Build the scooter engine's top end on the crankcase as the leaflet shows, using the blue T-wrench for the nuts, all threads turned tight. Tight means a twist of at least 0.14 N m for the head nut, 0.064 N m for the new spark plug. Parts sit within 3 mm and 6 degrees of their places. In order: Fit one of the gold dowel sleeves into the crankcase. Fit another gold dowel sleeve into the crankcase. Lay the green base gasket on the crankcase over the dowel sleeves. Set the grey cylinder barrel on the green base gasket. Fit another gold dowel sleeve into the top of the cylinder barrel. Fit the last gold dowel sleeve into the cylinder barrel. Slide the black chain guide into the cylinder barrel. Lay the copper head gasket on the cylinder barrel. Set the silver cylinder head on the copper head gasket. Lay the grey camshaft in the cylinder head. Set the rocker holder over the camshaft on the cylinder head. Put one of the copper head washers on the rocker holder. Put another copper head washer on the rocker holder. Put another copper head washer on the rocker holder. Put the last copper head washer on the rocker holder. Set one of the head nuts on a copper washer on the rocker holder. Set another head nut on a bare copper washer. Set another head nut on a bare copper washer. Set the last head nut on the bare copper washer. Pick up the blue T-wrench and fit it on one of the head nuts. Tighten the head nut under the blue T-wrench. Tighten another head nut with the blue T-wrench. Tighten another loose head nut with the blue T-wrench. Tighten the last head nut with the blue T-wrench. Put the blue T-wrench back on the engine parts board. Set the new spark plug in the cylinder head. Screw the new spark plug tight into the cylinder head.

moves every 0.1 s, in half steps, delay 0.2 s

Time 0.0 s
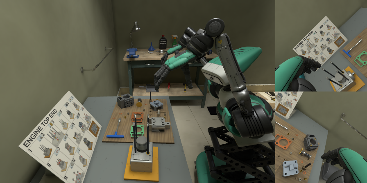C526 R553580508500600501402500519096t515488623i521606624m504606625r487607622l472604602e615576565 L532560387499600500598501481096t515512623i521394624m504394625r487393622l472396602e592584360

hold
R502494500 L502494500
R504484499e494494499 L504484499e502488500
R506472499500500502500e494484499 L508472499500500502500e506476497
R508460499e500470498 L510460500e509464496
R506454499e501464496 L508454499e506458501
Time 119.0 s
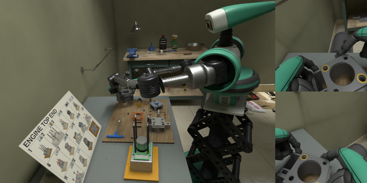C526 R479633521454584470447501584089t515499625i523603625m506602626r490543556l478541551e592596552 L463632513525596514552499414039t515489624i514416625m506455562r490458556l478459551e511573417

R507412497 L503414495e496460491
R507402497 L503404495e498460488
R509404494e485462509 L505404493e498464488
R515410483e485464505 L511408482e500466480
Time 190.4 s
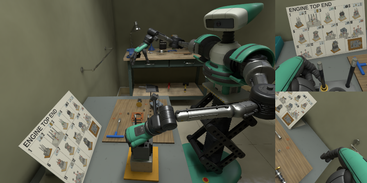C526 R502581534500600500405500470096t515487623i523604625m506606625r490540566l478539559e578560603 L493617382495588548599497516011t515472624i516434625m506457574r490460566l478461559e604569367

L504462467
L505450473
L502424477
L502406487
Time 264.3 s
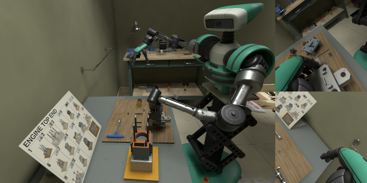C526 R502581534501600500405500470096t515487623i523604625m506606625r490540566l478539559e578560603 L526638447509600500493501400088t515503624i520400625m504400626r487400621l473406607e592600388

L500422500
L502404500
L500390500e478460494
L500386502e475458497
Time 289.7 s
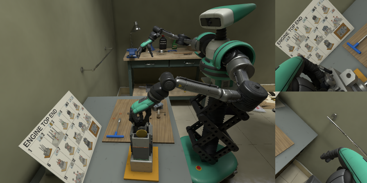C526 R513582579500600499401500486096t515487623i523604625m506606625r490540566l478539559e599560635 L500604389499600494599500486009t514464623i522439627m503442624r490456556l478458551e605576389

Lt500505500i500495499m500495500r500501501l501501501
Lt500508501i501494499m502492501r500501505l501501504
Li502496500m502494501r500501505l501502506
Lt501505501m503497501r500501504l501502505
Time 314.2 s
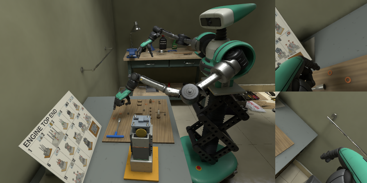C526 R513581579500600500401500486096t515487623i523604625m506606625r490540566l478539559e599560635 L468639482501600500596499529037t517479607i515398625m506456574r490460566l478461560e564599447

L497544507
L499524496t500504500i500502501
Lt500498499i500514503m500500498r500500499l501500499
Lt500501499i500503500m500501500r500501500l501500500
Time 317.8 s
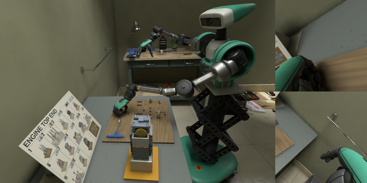C526 R513581579500600499401500486096t515487623i523604625m506606625r490540566l478539559e599560635 L464659487500600500594500533005t517468606i518440607m506457574r490460566l479461560e564600457

Lt501498498i501503498m500500499r500500498l500500499
Lt501495497i501505497m500500497r500500497l501500497
Lt501493497i501506497m500500497r500500497
Lt500493497i501507497m500500497r500500497l501499497
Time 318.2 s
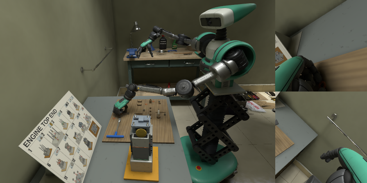C526 R513581579500600499401500486096t515487623i523604625m506606625r490540566l478539559e599560635 L464659487500600500594500533005t518468606i518440607m506456573r490460565l479461558e564600457

Lm500500497r500500497
Lm500500497r500500497l500500498
Lm500500497r500500497l500500498
hold
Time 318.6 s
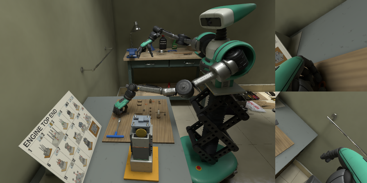C526 R513581579500600499401500486096t515487623i523604625m506606625r490540566l478539559e599560635 L464658487500600500594500533005t518468607i518440608m506456569r490460561l479460555e564600457

Lm500500497r500499497l500499498
L500500500
L500492500m500500497l500499498
L500482500m500499498r499499499
L500470500
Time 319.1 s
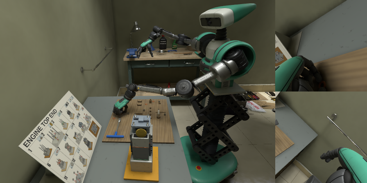C526 R513581579500600499401500486096t515487623i523604625m506606625r490540566l478539559e599560635 L464658487500600500594500533005t518468607i518440608m506456565r490459558l479459552e564600457

L500462500
L500460498m500499499r500499499l500499499
L500468498
L500484500
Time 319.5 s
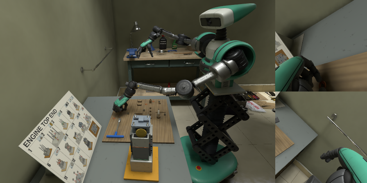C526 R513581579500600499401500486096t515487623i523604625m506606625r490540566l478539559e599560635 L464652487500600500594500533005t518468607i518440608m506455563r490458557l478459551e564599455

L500496500500500498500
hold
hold
L502478500
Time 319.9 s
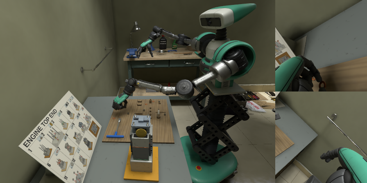C526 R513581579500600499401500486096t515487623i523604625m506606625r490540566l478539559e599560635 L464649487501600500594499533005t518468607i518440608m506455563r490458556l478458551e563598454

L500454500
L500426500e489478484
L500406500
L500394500
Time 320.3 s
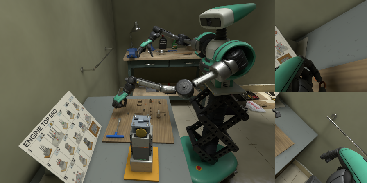C526 R513581579500600499401500486096t515487623i523604625m506606625r490540566l478539559e599560635 L464642487501600500594499533005t518468607i518440608m506455563r490458556l478458551e562596452

L500390500
L500388500
L500390500
L500388500
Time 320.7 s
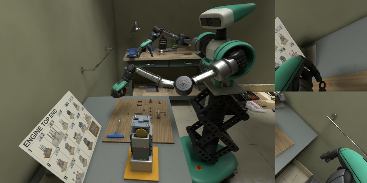C526 R513581579500600499401500486096t515487623i523604625m506606625r490540566l478539559e599560635 L464619487500600500594500533005t518468607i518440608m506455563r490458556l478458551e559588451

L502390498
L507394484500498500500e487446494
L514406465
L527438436500494500500
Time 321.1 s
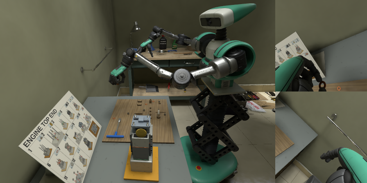C526 R513581579500600499401500486096t515487623i523604625m506606625r490540566l478539559e599560635 L464596487501600500594499533005t518468607i518440608m506455563r490458556l478458551e555578452

L536472412500492498500
L540492399500490498500
L541500396500490498500
L544502398500490498500
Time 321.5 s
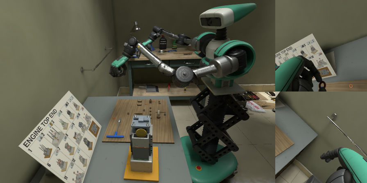C526 R513581579500600499401500486096t515487623i523604625m506606625r490540566l478539559e600559635 L471584472500600500593500537005t518468607i518440608m506455562r490458556l478458551e558579439

L544500398500492498500
L544500398500492498500e539514427
L541502396500490500500e543510429
L541502396500490498500
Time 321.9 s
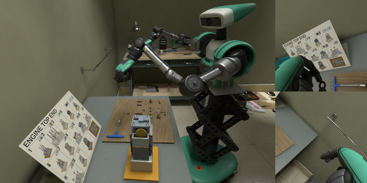C526 R513581579500600499401500486096t515487623i523604625m506606625r490540566l478539559e599560635 L480584449500600500590500544005t518468607i518440608m506455562r490458556l478458551e565583424

L544500398500490498500
L544500400500490498500
L542500398500490500500
L542500398500492500500
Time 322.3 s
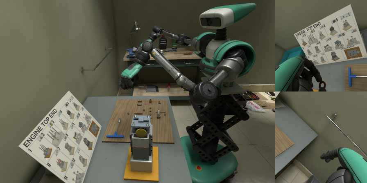C526 R513581579500600499401500486096t515487623i523604625m506606625r490540566l478539559e599560635 L489584427500600500586500550005t518468607i518440608m506455562r490458556l478458551e576585410

L542500398500492498500
L542498398500490498500
L542498398500490498500
L542498400500490500500
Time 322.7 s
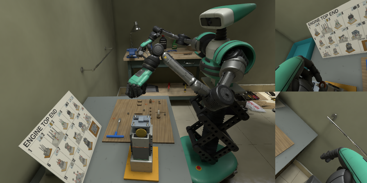C526 R513581579500600499401500486096t515487623i523604625m506606625r490540566l478539559e599560635 L498585405501600500583499556005t518468607i518440608m506455562r490458556l478458551e588584400

L543502402500490500500
L538518411498492500500
L529536429498494500500
L517546460e538504487
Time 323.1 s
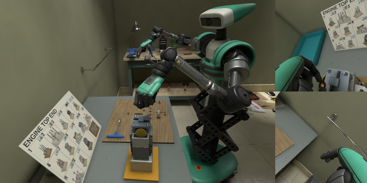C526 R513581579500600499401500486096t515487623i523604625m506606625r490540566l478539559e599560635 L508585384501600500579499562005t518468607i518440608m506455562r490458556l478458551e600582393

L506544487500498498500e523506494
L500528500e510510500
Le502504502
hold
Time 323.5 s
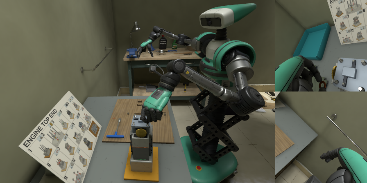C526 R513581579500600499401500486096t515487623i523604625m506606625r490540566l478539559e599560635 L511595376502600500577499564005t518468607i518440608m506455562r490458556l478458551e606584391

hold
L495502507500500502500
L490504512
L488506514
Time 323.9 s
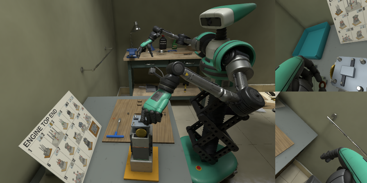C526 R513581579500600499401500486096t515487623i523604625m506606625r490540566l478539559e599559635 L511595376501600500577499564005t518468607i518440608m506455562r490458556l478458551e606583391

L488506514
L488504512
L490502512
L493502507500500502500
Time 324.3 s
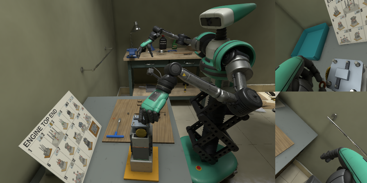C526 R513581579500600500401500486096t515487623i523604625m506606625r490540566l478539559e599559635 L508596379501600500577500564005t518468607i518440608m506455562r490458556l478458551e603585393

L498502502
L500504498
L501504496
L501506496
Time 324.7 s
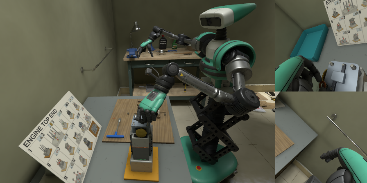C526 R513581579500600499401500486096t515487623i523604625m506606625r490540566l478539559e599559635 L507597381500600500577500564005t518468607i518440608m506455562r490458556l478458551e603585393

L501506496
hold
hold
L500504500
